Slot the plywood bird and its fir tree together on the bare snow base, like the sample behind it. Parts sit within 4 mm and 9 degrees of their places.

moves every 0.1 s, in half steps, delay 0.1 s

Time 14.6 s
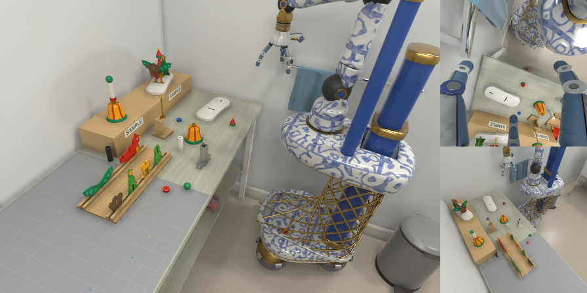C537 R574619560500600500451500413142t500418647i571541647m429541647e637536514

hold
R500494500
R500480500e500482500
R500464500e500464500
R500456500e500454500
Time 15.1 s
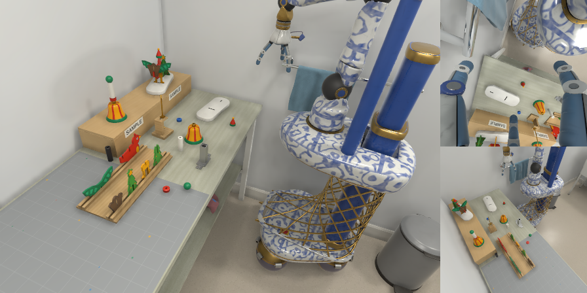C537 R574616560500600500452500413142t500418647i571541647m429541647e637535514

R500460500e497456501
R500474500e497468501
R500490500
hold
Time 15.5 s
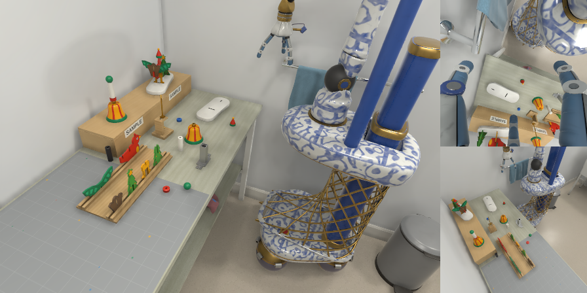C537 R574609560500600500451500413142t500418647i571541647m429541647e637526514

hold
hold
hold
B502504501
B507512503
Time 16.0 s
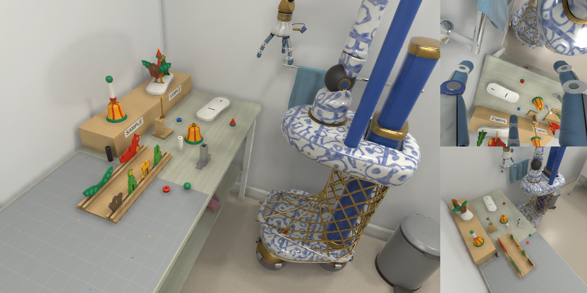C537 R574609560500600500452500413142t500418647i571541647m429541647e637526514

B512522506
B518532509
B522540512
B526547514
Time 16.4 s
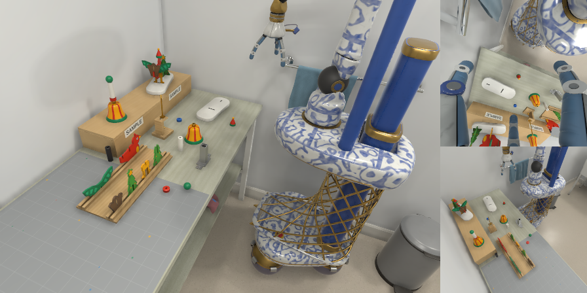C537 R562609552500600500453499412142t500418647i571541647m429541647e629526508

B529552515
B531557516
B532559517
B532559517
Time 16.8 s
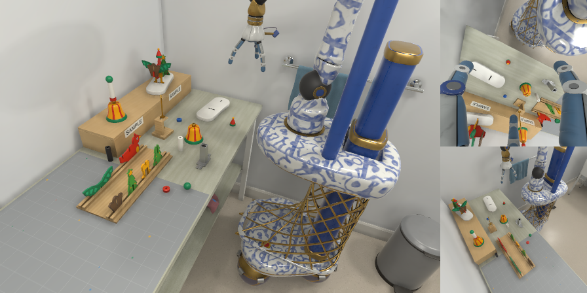C537 R538609535500600500457500410142t500418647i571541647m429541647e607526495

B532557517
B530554516
B527549514
B523542512
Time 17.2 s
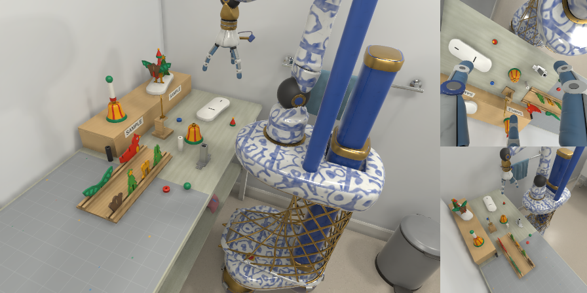C537 R513609515500600500462500408142t500418647i571541647m429541647e584526478

B519534510
B514524507
B508514504
hold
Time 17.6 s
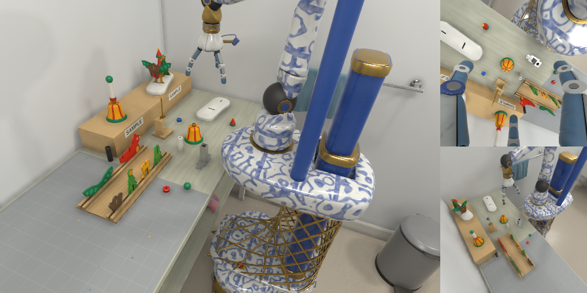C537 R500609504500600500464500407142t500418647i571541647m429541647e570526468

hold
hold
hold
hold
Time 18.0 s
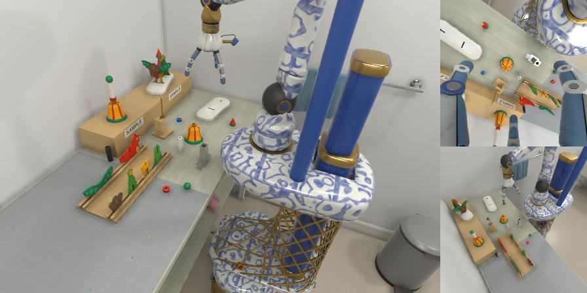C537 R499609504500600500464500407142t500418647i571541647m429541647e569526467

hold
R491504492t500501500i499500500m501500500
R480512479500504500500t500507500i494497500m506497500
R466520465500514500500t500512500i490494500m510494500
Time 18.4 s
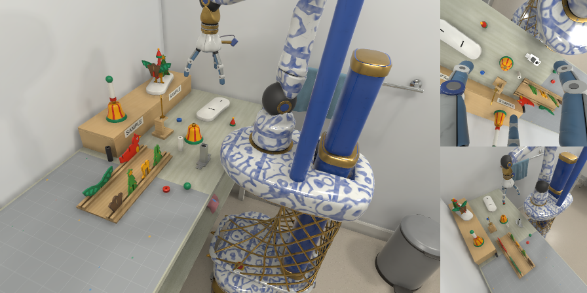C537 R498609502500600500464500407142t500419647i570541647m430541647e568526467

R455528453501522498500t500511500i490494500m510494500
R449530447501530498500t500509499i491495499m509495499
R451530448501536498500t500506500i491495500m509495500
R451528450500540500500t500505500i491494500m509494500
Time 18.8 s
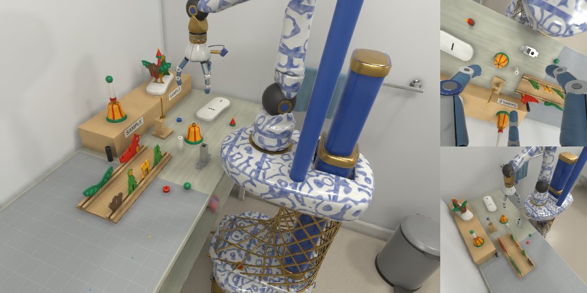C537 R490615494501600501451501413121t500431647i559534647m441534647e561526465

R451528450500540500500t500505500i490494500m510494500
R450528449500540500500t500507500i490494500m510494500
R451528450500538500500t500508500i490494500m510494500
R451528450500538500500t500508500i490494500m510494500
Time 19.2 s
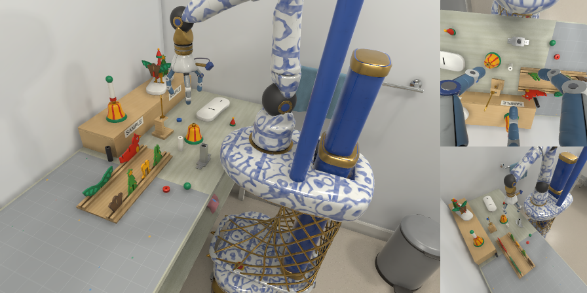C537 R478621481503600501425503434096t500440647i546527647m454527647e550526462

R452528449498540499500t500508500i490494500m510494500
R451528450500540500500t500508500i490494500m510494500
R453530452501538498500t500509500i489494500m511494500
R453530452501538498500t500510500i489494500m511494500
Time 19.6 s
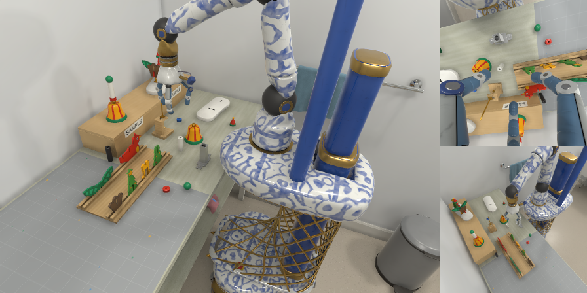C537 R468628471504600500409504458071t500450647i535520647m465520647e538528458

R453532452500540500500t500512500i490495500m510495500
R455534453500540500500t500512500i495497500m505497500
R456536454500540500500t500512500i497498500m504498500
R455540455500538500500t500503499i498498499m502499499e450528464
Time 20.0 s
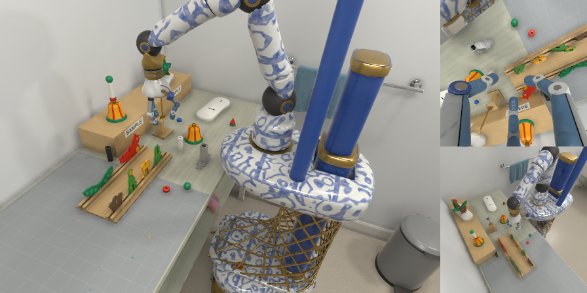C537 R459635460506600500401506487047t500464647i525515647m475515647e526532452

R457542457500538500500t500508497i487493495m513493495
R459546458500540500500t500503500i499500500m501500500
R462550460500540500500m498501501
R466556465500536500500t500501501
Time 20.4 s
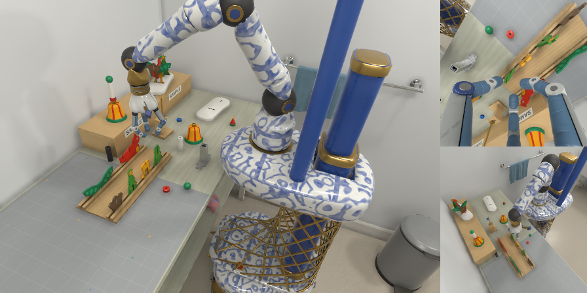C537 R449644451507600498402507516033t500471646i519511645m481511645e515539445

R470562470500532500500t500505499i494497498m505496498
R480564479500522500500t500502500i501500500m499500500
R491560489500512500500
R498542496
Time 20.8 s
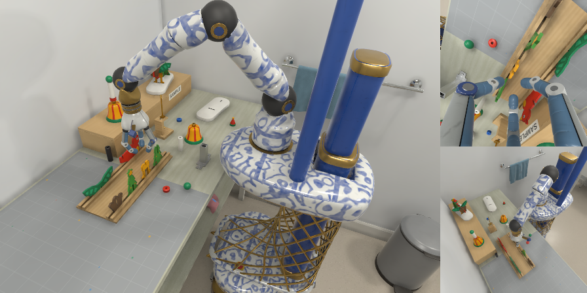C537 R444657445508600497407508535033t500473646i520512646m480511646e505547439

R500524500
R502512501
hold
R500500500
